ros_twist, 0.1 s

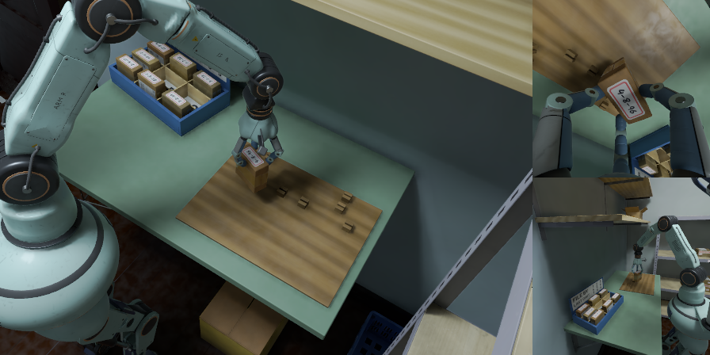R 388 -293 163, 0 -1 -100, -14 99 -1, 53, tips 0 -34 146, 32 18 146, -29 16 146. Base. Camera -302 -671 1047, 57 28 -78, 53 -85 8

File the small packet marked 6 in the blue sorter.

twist: {linear: {x: 0.143, y: 0.190, z: -0.001}, angular: {x: 0.04, y: 0.00, z: 0.11}}
gripper: {position: 0.038}
thumb: {thumb_x: 0.000, thumb_y: 0.000, thumb_z: 0.000}
index: {index_x: 0.000, index_y: 0.000, index_z: 0.000}
middle: {middle_x: 0.000, middle_y: 0.000, middle_z: 0.000}
cmd_vel: {linear: {x: 0.000, y: 0.000}, angular: {z: 0.00}}
